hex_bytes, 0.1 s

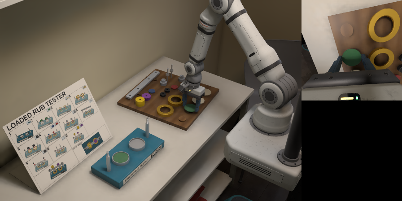R 203 1156 1559, 0 100 1, -81 -1 59, 60. Base. Camera 1203, 0 58 81, 100 -1 0

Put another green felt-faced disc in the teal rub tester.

8CE814796800800800880800800800
